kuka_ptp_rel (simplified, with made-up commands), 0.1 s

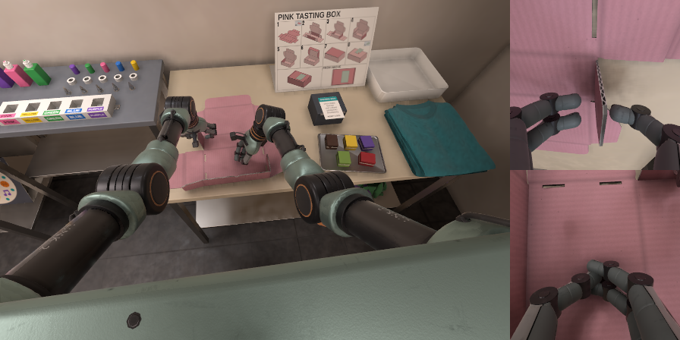R joints 36 -13 42 16 -75 3, 581 -10 17, 2 44 -90, 100 1 2, 0, tips 0 -1 141, 12 -1 144, -12 -5 138. L joints 47 -9 30 -5 -58 -83, 691 126 35, 31 -7 -95, 1 100 -7, 29, tips 0 24 130, 12 -22 131, -12 -22 131. Torso joints 803. Base. Camera 115 -7 747, 49 -6 -87, -13 -99 0

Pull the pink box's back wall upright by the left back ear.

L: GRIP(22.4)
L: SET_index({index_x 0.0, index_y 1.5, index_z 0.0})
L: SET_middle({middle_x 0.0, middle_y 1.5, middle_z 0.0})
